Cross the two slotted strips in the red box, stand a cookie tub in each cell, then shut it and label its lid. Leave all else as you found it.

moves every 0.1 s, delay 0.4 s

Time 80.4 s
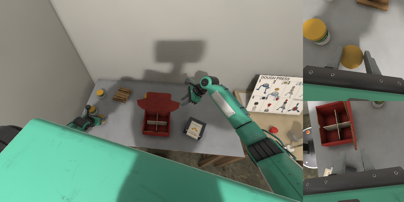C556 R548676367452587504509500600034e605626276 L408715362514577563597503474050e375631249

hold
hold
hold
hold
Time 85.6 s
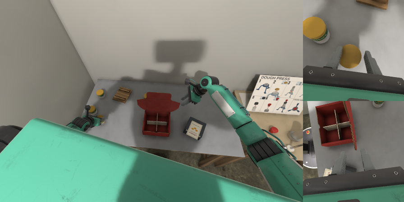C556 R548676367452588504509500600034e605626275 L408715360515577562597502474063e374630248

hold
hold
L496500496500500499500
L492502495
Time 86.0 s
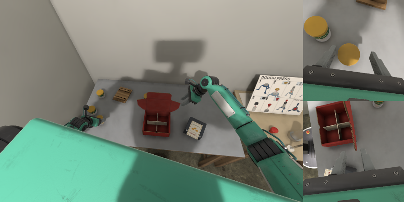C556 R548675366452588504509500600034e605626275 L408712359516578561597501474080e372628246

L494507498
L499511503
L502509505
L502505503499500500500
L501502500
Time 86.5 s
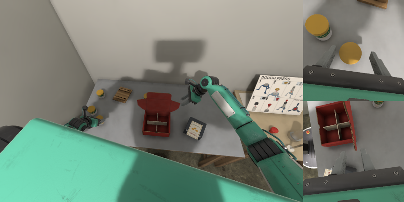C556 R548675366452588504509500600034e605626275 L406713358516578561597500474080e371626246

hold
hold
L501499499500500500496
L501499499
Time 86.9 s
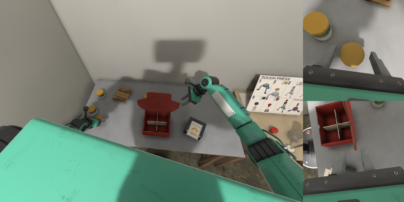C556 R548676366452588504509500600034e605626275 L406717359516578561597500474080e372628249

L501499499500500500496
hold
L500498499501500500496
hold
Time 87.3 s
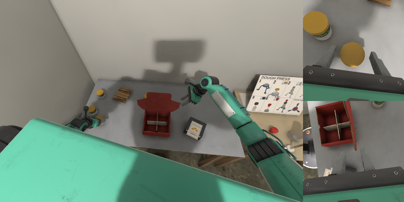C556 R548675366452588504509500600034e605626275 L406717359517578560597500474076e372628250

L501499498500500500496
L501499499
L501499499500500500496
hold
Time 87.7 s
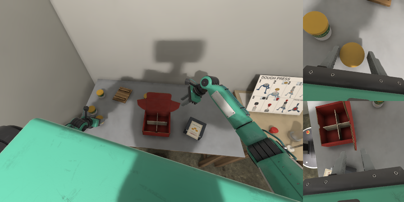C556 R548676366452588504509500600034e605626275 L406717359517578561597500474068e372628249

L500499499500500500496
hold
L500499499500500500496
hold
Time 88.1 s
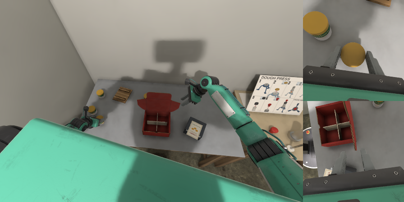C556 R548676366452588504509500600034e605626275 L406717359517578560597500474060e372628249

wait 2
L507478497
L516459495500501500500
L532460492501503500500
L546475488501504500500
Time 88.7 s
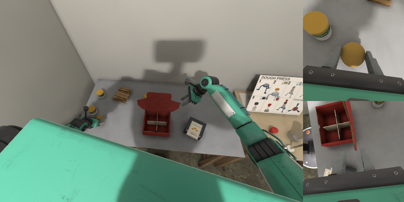C556 R548676366452588504509500600034e605626275 L406717359517578560597499474057e372628250

L554484486500504500500
L556486487500505500500
L556487487500505500500
L556487486500506500500
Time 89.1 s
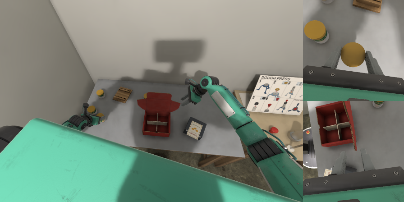C556 R548675366452588504509500600034e605626275 L412706358518578560596499472057e371626245

L556488486500506500500
L556489485500506500500
L557489486501506500500
L556490486500506499500
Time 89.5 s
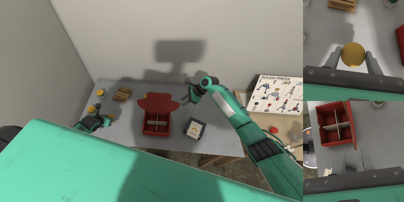C556 R548676366452588504509500600034e605626275 L435700352522578559594500466057e380634241

L557491487500507499500
L556493487500507500500
L557494486500508500500
L556495486500508500500
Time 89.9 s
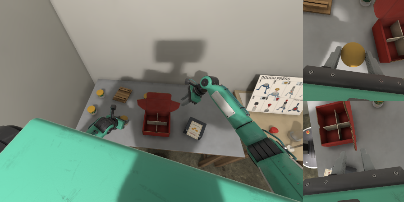C556 R548676366452588504509500600034e605626275 L458695346526578557591500458057e391641240

L557497487500509500500
L557499487500509499500
L557504488500511499500
L552507489500511500500
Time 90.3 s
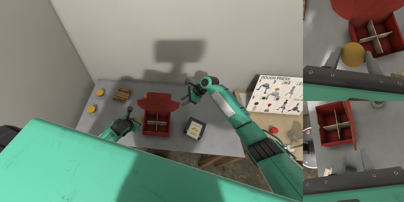C556 R548676366452588504509500600034e605626275 L482693341532578554586500449057e403648242

L533505493500508500500
L512501496
hold
hold
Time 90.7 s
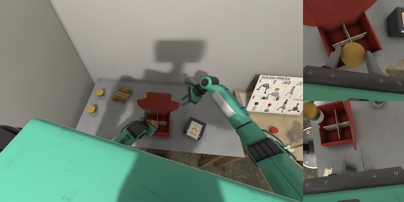C556 R548676366452588504509500600034e604626275 L506693336539578549578500438057e416653246

hold
hold
L498500500
hold
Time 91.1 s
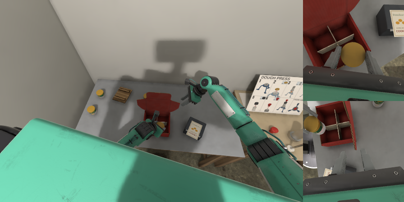C556 R548676366452587504509500600034e604626275 L514694334543578546574500433057e420654248

hold
hold
L510499511
L520500523
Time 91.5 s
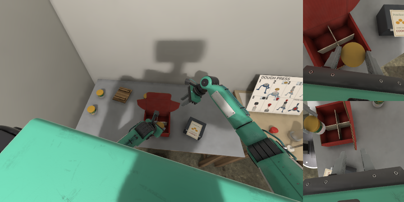C556 R548676366452587504509500600034e604626275 L514695334543578546574500433057e420654249

L520504522
L513510513
L505517505501500500500
L501522501
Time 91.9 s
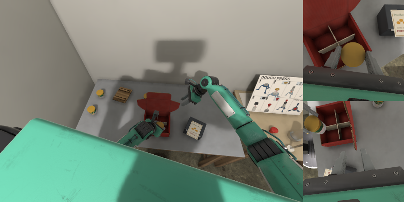C556 R548675367452588504509500600034e605626275 L515695336543578546574500433057e422655250

L499528498
L499531499
L500529499
L500523499
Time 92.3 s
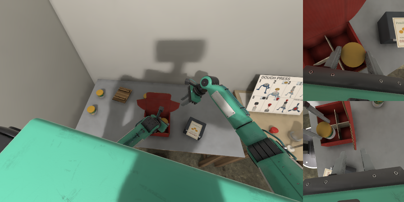C556 R548676366452587504509500600034e604626274 L521699343542578546574500433057e428656256

L499515499
L499509499500500500510
L499503499500500500505
hold
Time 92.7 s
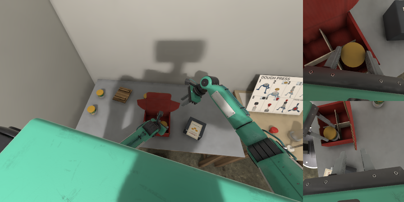C556 R548676366452588504509500600034e605626275 L521712343542578547574500433057e430656256

hold
hold
hold
hold
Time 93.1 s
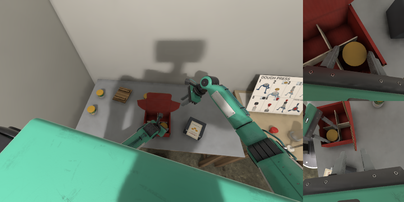C556 R548675366452587504509500600034e605626275 L521716343542577547574500433063e431656256

hold
L500485499
L498470499
L487461500
L473462502
L460471509
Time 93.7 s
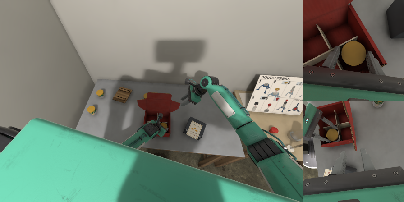C556 R548676366452587504509500600034e604626275 L521717343542578547574500433062e430656256

L452482517500501500500
L449488521
L448489522
L448489522500501500500
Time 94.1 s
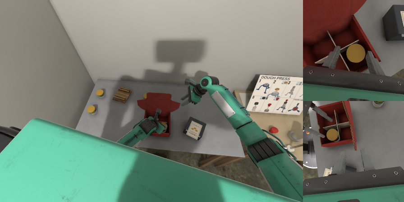C556 R548676366452587504509500600034e604626275 L516703343542578547574500433062e424655256

L449489522501501500514
L449488523501501499500
L450489522500501499500
L450489525500501500500
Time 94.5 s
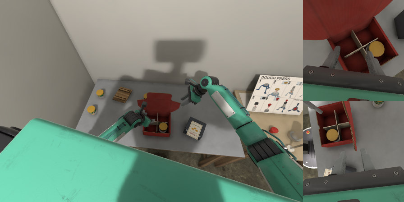C556 R548676366452587504509500600034e605626275 L495696351543578546573500432062e406650261

L452489527500502500500
L456490531501502500500
L461492535501503500500
L470494542501504499500
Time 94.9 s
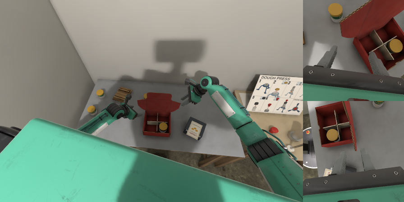C556 R548675366452588504509500600034e605626275 L474692361544577546572500431076e388640267

L481496547501505499500
L501500548501506499500
L521505544501507499500
L538509537501507499500
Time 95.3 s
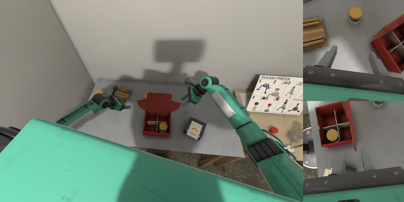C556 R548676366452588504509500600034e605626275 L455688375546577545570500429076e376628277

L547510528501506499500
L553511517501504500500
L554513510501503500500
L550520507
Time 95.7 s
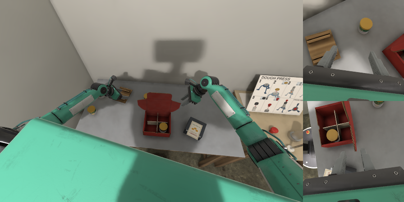C556 R548676366452588504509500600034e605626274 L454689395551575542564500423076e382627292

L541526507500501500500
L524519504500501500500
hold
hold
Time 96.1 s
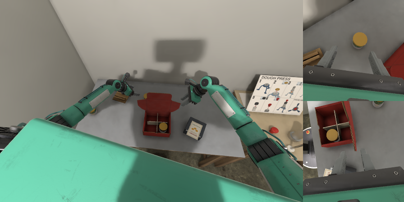C556 R548676366452588504509500600034e605626274 L474695404554574539558500419076e400633303

hold
hold
hold
hold
